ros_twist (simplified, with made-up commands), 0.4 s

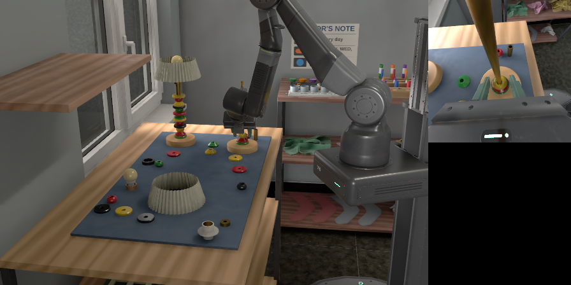R 321 -403 70, -27 -62 -73, -92 40 0, 43. Base. Camera 838 1338 699, -22 -91 -34, -97 24 -2

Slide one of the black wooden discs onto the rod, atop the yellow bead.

twist: {linear: {x: 0.005, y: 0.012, z: 0.001}, angular: {x: 0.00, y: 0.00, z: 0.00}}
gripper: {position: 0.043}
cmd_vel: {linear: {x: 0.000, y: 0.000}, angular: {z: 0.000}}
